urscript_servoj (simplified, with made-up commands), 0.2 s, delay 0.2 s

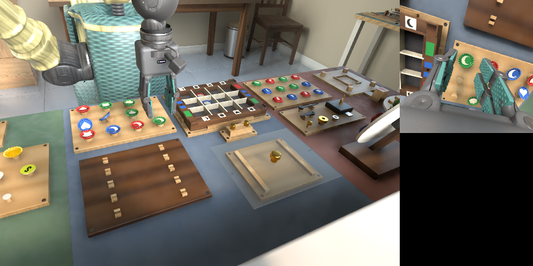R joints 150 27 58 115 -41 -74 65, 547 -9 61, 0 0 -100, 0 -100 0, 43. Torso joints 205. Camera 1049 -156 381, -70 37 -61, 41 91 7
servoj([2.6116, 0.4626, 1.0075, 2.0041, -0.7172, -1.2915, 1.1379])
rq_move(157)
set_torso([0.205])

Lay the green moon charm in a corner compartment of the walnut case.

servoj([2.6007, 0.4563, 0.9850, 2.0333, -0.7365, -1.2473, 1.1482])
